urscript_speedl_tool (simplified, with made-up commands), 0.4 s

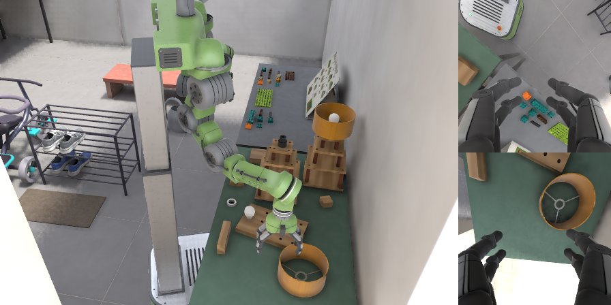R 168 999 854, 0 100 0, 100 0 -3, 104, tips 18 -60 147, 18 60 147, -18 60 146, -18 -60 147. L -16 1012 1866, 0 100 0, -53 0 85, 42, tips 18 29 146, 18 -29 147, -18 -29 147, -18 29 147. Base. Camera 1228, 1 59 81, 100 -1 0

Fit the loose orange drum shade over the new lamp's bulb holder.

right: speedl(in_tool([0.002, 0.001, -0.001, 0.00, 0.00, 0.00]), a=5)
right: rq_move(42)
right: set_thumb([0.000, 0.000, 0.000])
right: set_index([0.000, 0.000, 0.000])
right: set_middle([0.000, 0.000, 0.000])
right: set_ring([0.000, 0.000, 0.000])
left: speedl(in_tool([-0.002, 0.002, 0.002, 0.00, 0.00, 0.00]), a=5)
left: rq_move(170)
left: set_thumb([0.000, 0.000, 0.000])
left: set_index([0.000, 0.000, 0.000])
left: set_middle([0.000, 0.000, 0.000])
left: set_ring([0.000, 0.000, 0.000])
set_base([-0.138, -0.053, 0.001])
